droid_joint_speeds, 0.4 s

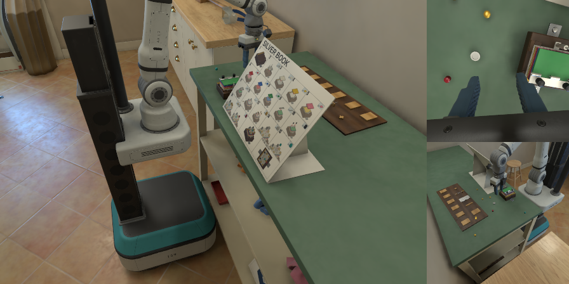R joints -5 5 114 -4 64 80, 466 21 956, -3 -7 -100, -96 -29 5, 46. Torso joints 359. Base. Camera -38 -1033 1506, 23 73 -64, 95 -31 -1

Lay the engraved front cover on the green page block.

[0.23, 0.46, -0.68, -0.02, 0.24, -0.05, 0.19, 0.000, 0.000, 0.000, 0.000]
